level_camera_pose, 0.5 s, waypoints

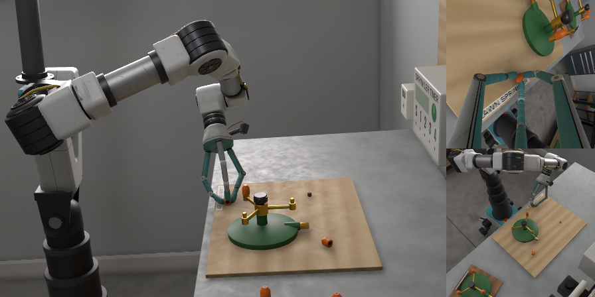R -47 694 1512, 9 69 -72, -82 -35 -45, 14, tips 0 -14 199, 10 5 199, -11 9 199. Base. Camera 718, -3 35 94, 100 8 0
R488673628509569428418465455014t500500500i500500500m500500500 B500500500

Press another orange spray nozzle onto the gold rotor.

R492663624511579440414477453000t500511496i488495496m514487494
